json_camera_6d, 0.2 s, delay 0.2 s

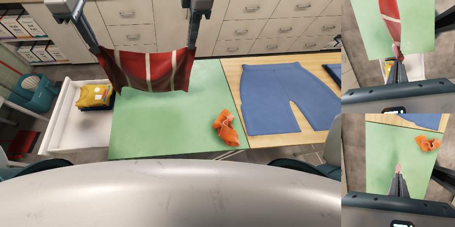R 75 -250 479, 0 44 90, 7 89 -44, 3. L -264 -231 468, 0 45 89, 7 89 -45, 3. Base. Head 0 63. Camera 1468, 0 -45 -89
{"right": {"position": [0.075, -0.250, 0.479], "rotation": [0.998, -0.061, 0.028, 0.067, 0.894, -0.442], "gripper": 0.003}, "left": {"position": [-0.264, -0.231, 0.468], "rotation": [0.998, -0.062, 0.027, 0.068, 0.889, -0.452], "gripper": 0.003}, "base": [0.000, 0.000, 0.000], "head": [-0.001, 1.101]}

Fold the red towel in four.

{"right": {"position": [0.075, -0.250, 0.479], "rotation": [0.998, -0.060, 0.028, 0.066, 0.894, -0.443], "gripper": 0.003}, "left": {"position": [-0.264, -0.231, 0.468], "rotation": [0.998, -0.061, 0.026, 0.066, 0.890, -0.451], "gripper": 0.004}, "base": [0.000, 0.000, 0.000], "head": [-0.001, 1.101]}
